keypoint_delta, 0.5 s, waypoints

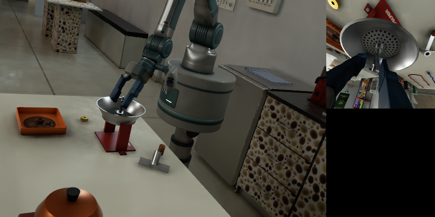R -42 422 1081, -32 78 -53, 86 1 -51, 36. Camera 580, 8 35 93, 98 -22 0

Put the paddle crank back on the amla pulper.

R543438500507504498522504501
